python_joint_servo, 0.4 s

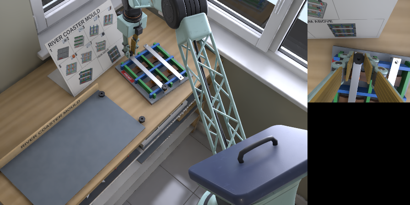R joints 25 53 78 0 49 -17, 873 -386 889, 0 0 -100, -13 -99 0, 28. Torso joints 121. Camera 72 567 2289, 30 -47 -83, -76 -65 9
arm.servo_j([0.430, 0.924, 1.370, 0.003, 0.849, -0.305])
arm.gripper.move(0.028)
torso.move(0.121)

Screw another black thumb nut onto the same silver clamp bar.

arm.servo_j([0.431, 0.926, 1.370, 0.004, 0.846, 0.350])
arm.gripper.move(0.001)
